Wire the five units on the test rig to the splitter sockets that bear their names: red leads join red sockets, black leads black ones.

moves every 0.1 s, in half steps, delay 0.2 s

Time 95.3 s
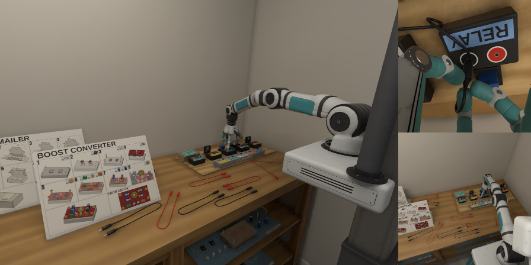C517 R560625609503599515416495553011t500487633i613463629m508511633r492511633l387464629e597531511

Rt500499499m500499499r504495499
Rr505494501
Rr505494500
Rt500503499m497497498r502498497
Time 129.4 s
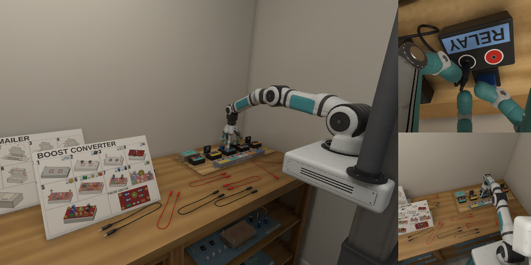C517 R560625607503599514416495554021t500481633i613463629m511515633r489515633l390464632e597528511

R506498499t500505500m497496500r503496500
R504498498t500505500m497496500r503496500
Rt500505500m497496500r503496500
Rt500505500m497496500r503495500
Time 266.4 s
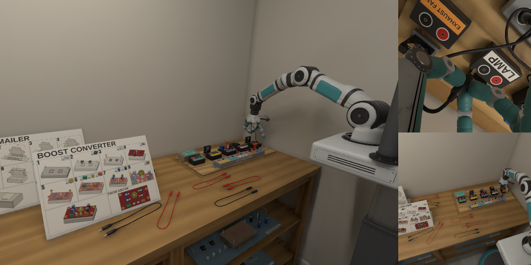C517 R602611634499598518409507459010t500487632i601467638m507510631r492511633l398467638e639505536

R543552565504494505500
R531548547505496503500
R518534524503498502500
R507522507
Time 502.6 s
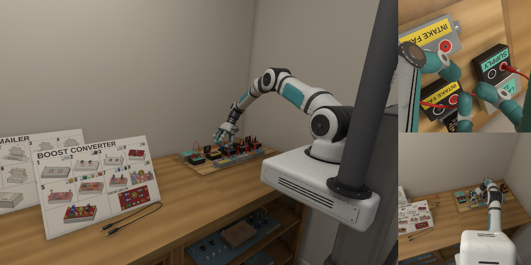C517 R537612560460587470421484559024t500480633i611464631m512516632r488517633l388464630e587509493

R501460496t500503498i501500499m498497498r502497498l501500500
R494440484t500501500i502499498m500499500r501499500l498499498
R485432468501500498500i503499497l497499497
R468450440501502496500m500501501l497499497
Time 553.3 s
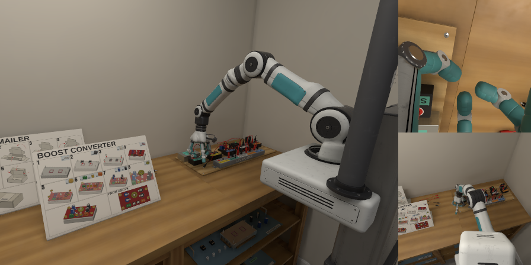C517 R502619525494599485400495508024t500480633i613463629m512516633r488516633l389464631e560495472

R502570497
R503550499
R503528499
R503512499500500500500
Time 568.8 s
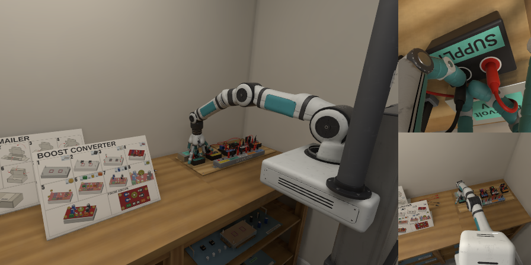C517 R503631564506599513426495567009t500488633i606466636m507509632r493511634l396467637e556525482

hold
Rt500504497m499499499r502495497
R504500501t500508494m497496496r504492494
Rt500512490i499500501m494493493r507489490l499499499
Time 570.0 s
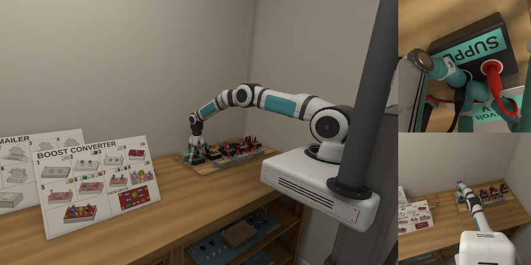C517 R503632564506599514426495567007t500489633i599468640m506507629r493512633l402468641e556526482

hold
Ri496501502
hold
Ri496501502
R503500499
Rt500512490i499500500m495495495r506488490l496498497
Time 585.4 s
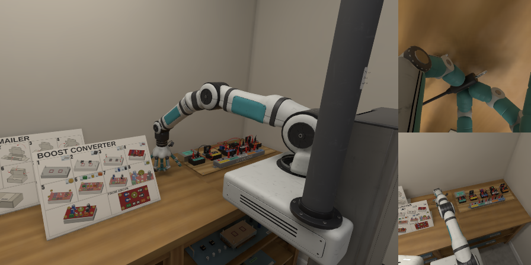C517 R457636522498600508515508402011t500486632i602467638m507511632r492511632l393465634e518525452

R586490474498550499500
R584492465498556499500
R580494457498552499500
R573496450498544499500
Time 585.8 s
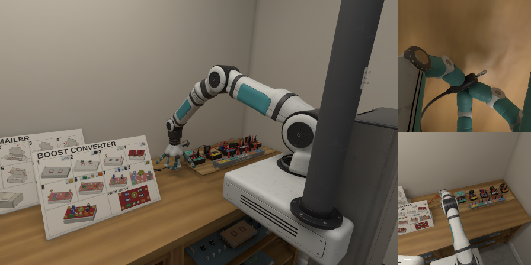C517 R475634519500600506484506401011t500486632i602467638m507511632r492511632l393465634e525510453

R568496442500538500500
R564498437500532500500
R561498435498526499500
R555498441498524499500
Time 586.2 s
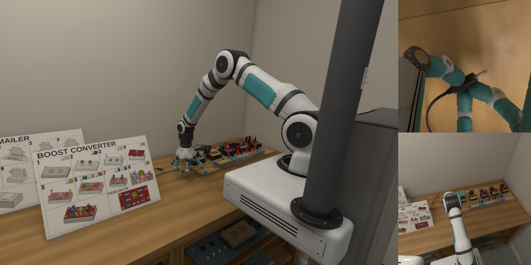C517 R490633508502600505453505412011t500486632i602467638m507511632r492511632l393465634e531497450

R540498455500518500500
R526498472500512500500
R515498486
hold
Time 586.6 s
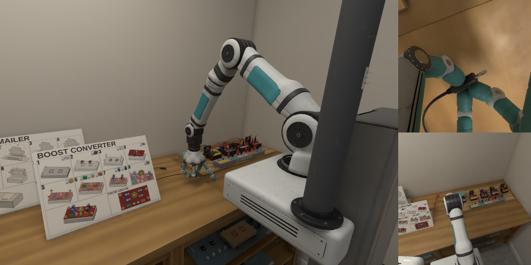C517 R500633497502600505440505420011t500486632i602467638m507511632r492511632l393465634e534488447

hold
hold
hold
hold
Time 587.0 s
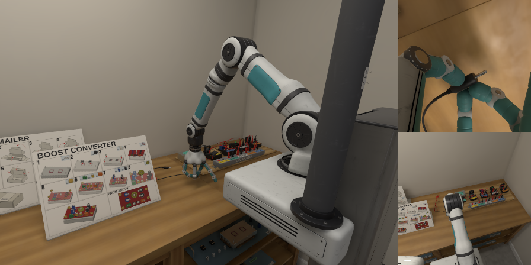C517 R501633496503600504439505421011t500486632i602467638m507511632r492511632l393465634e535487446

hold
hold
hold
hold
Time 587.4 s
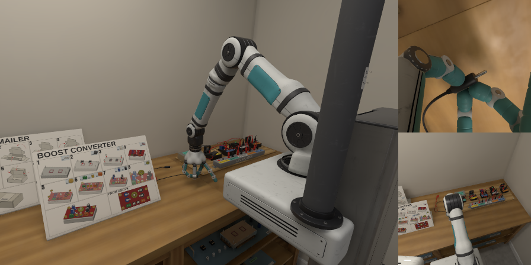C517 R501633496503600504439505421011t500486632i602467638m507511632r492511632l393465634e535487446

hold
hold
hold
hold
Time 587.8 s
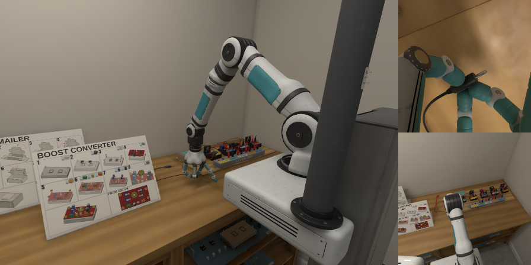C517 R501633496503600504439505421011t500486632i602467638m507511632r492511632l393465634e535487446

hold
hold
hold
hold
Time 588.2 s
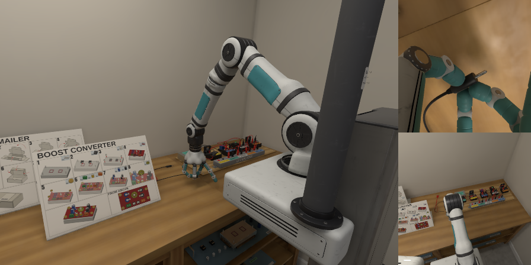C517 R501633496503600504439505421011t500486632i602467638m507511632r492511632l393465634e535487446

hold
R513496492
R525492481
R544486464
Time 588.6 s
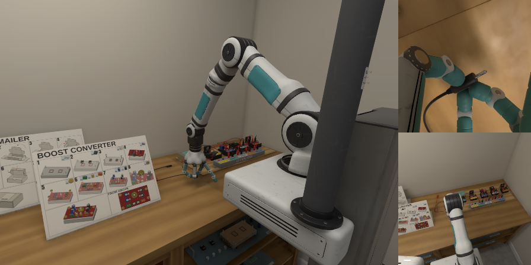C517 R501633496503600504439505421011t500486632i602467638m507511632r492511632l393465634e535487446

R557480452
R568476442
R571476442
R571476442
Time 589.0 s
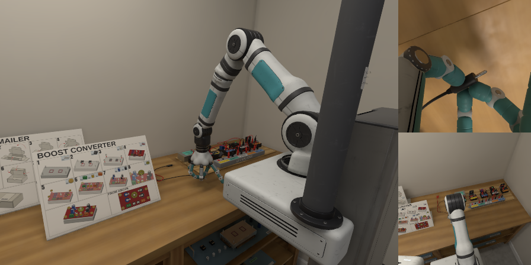C517 R511630488502600504439505421011t500486632i602467638m507511632r492511632l393465634e539481443

R569472445
R564462459498498499500
R560448476
R555434494500496500500
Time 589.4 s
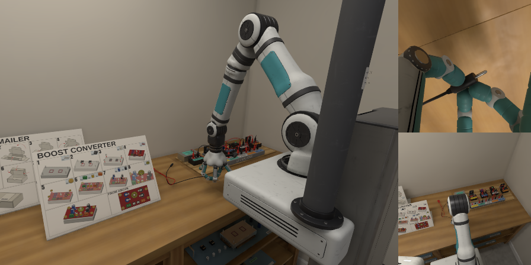C517 R525624476502600504439505421011t500486632i602467638m507511632r492511632l393465634e547471437

R552424506500494500500
R550420512499494497500
R549420514499494497500
R549420514500494500500
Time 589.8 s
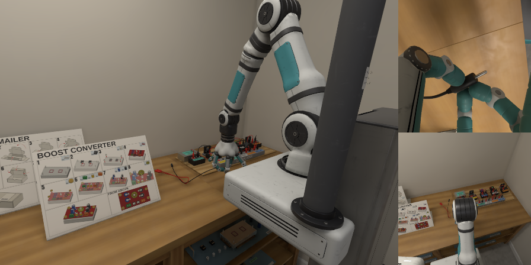C517 R537610475502600505442505419011t500486632i602467638m507511632r492511632l393465634e558461427

R546418514500496500500
R544418518498496499500
R540416520l501500500
R533416522500498500500
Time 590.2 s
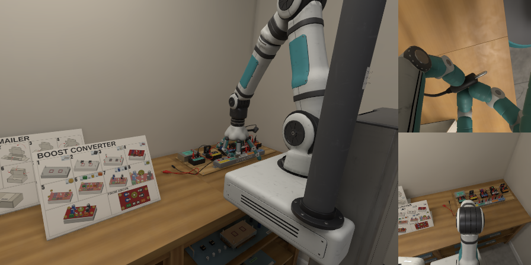C517 R546593478502600505445505417011t500486632i602467638m507511632r492511632l393465634e568454414

R529414525
R528414526l504502503
R527414528
R525418527
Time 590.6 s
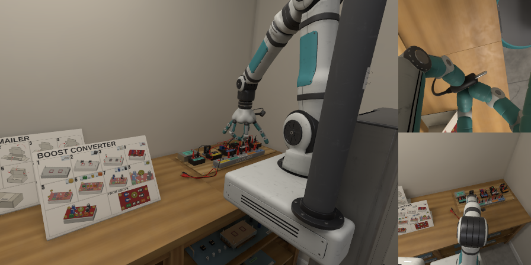C517 R553575483502600505446505416011t500486632i602467638m507511632r492511632l394465635e574451403

R525424524
R519442518
R512462511
R505482506
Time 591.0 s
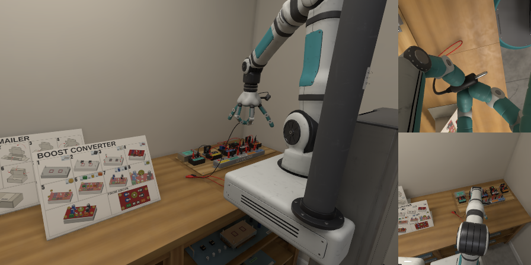C517 R558558489502600505446505416010t500486632i602467638m507511632r492511632l398467638e576451397

hold
hold
hold
R501498498
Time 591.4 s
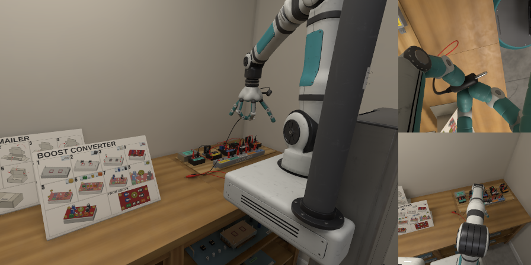C517 R559554490502600504446505416010t500486632i602467638m507511632r492511632l398467638e576450396

hold
hold
hold
hold
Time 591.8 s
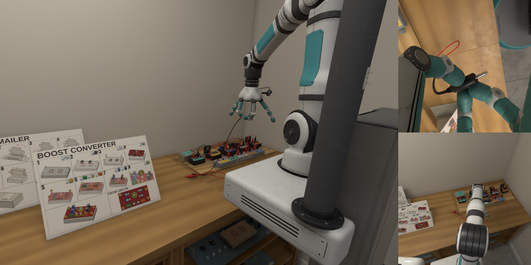C517 R559554490502600504446505416010t500486632i602467638m507511632r492511632l398467638e577450396

R499490497
R496478495502500501500
R492460490505500503500
R489446488507500504500
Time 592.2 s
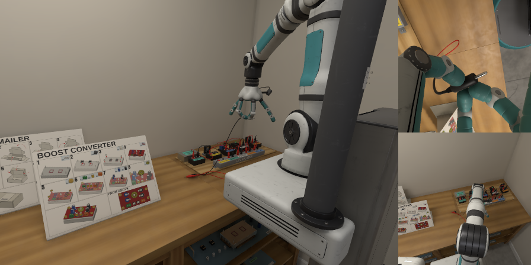C517 R559553490502600505446505416010t500486632i602467638m507511632r492511632l398467638e577450396

R486438485507500504500
R486434485505500506500
R486434488507500507500
R485436490508500506500m500499500
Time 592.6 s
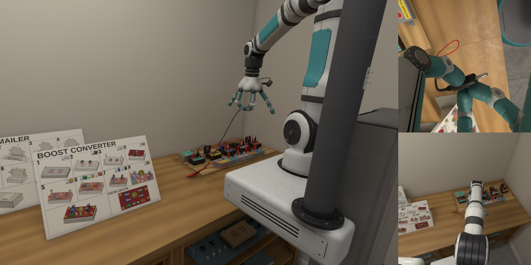C517 R556542487499600509446507416010t500486632i602467638m507511632r492511632l398467638e578450388

R485440494508500506500
R483442500507500507500
R483444503507500507500
R484446506507500507500m499499499
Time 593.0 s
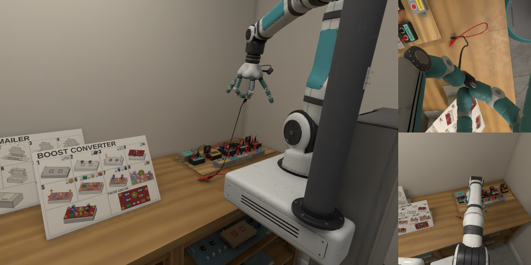C517 R552528486495599515446510417010t500487632i602467638m508511632r493510632l398467638e580451379

R486446507508500506500
R486446507508500506500
R485448504507500507500
R485452504507500507500
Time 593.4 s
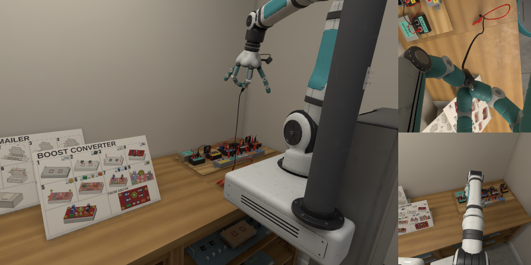C517 R548517487490597521445513417010t500487632i602467638m508511632r493510632l398467638e581451376

R489464505507500504500t500501500
R493476503505500503500
R499488502
Rm498498499
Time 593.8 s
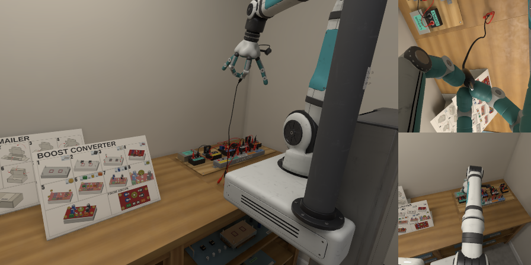C517 R545508488487596526445514418010t500487632i602467638m508511632r493510632l398467638e582451375

hold
hold
Rr501499500
hold
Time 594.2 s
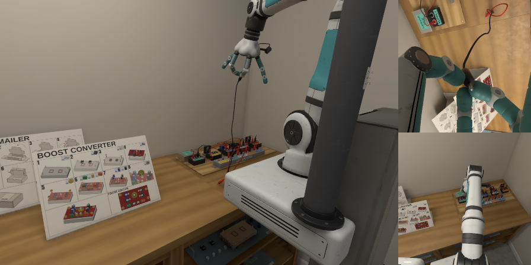C517 R545507488486595526445515418010t500487632i602467638m507511633r493510632l398467638e582451374

R502500501
Rt500502499m498498498
R502500501
hold
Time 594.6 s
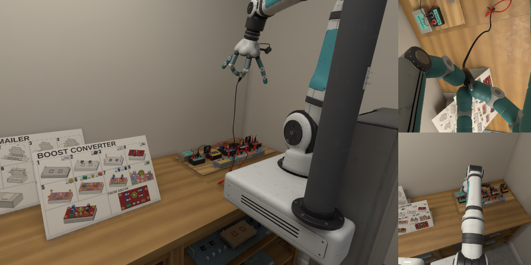C517 R545507488486595526445515418009t500487632i602467638m507511633r493509632l398467638e582451374

hold
hold
hold
hold
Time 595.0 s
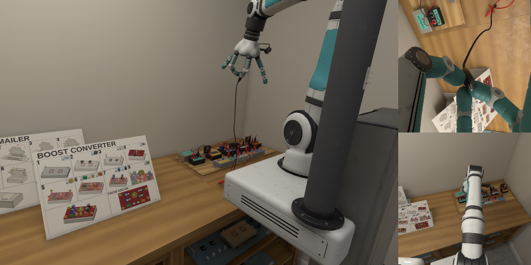C517 R545507488486595526445515418009t500487632i602467638m507511633r493509632l398467638e582451374

hold
hold
hold
hold
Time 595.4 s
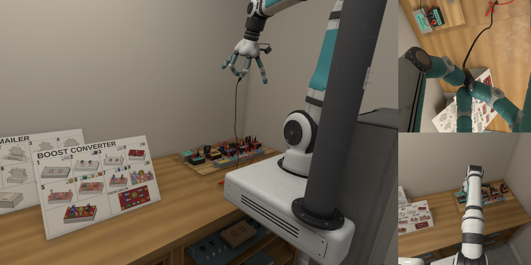C517 R545507488486595526445515418009t500487632i602467638m507511633r493509632l398467638e582451374

hold
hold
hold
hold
